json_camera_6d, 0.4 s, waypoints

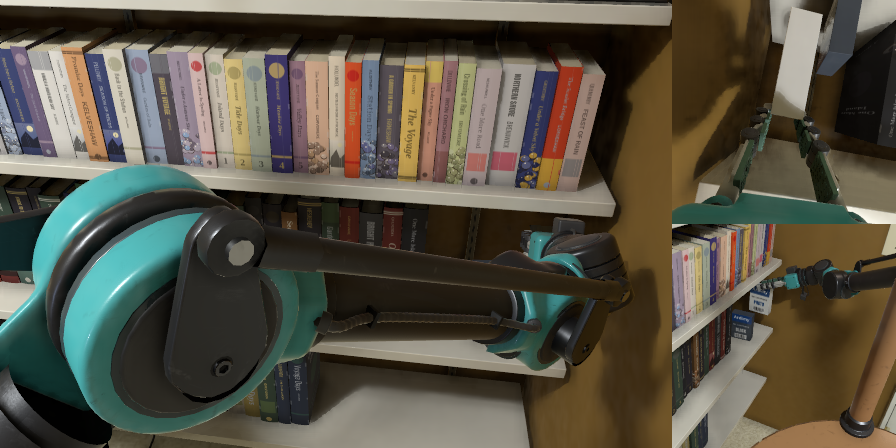R 316 25 874, 17 -11 98, -98 -10 16, 34. Camera 722, 0 -84 -54
{"arm": {"position": [0.316, 0.025, 0.874], "rotation": [-0.077, 0.989, 0.129, -0.983, -0.097, 0.157], "gripper": 0.034}}

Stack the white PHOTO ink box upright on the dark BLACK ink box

{"arm": {"position": [0.297, 0.008, 0.871], "rotation": [-0.050, 0.990, 0.128, -0.993, -0.063, 0.103], "gripper": 0.029}}
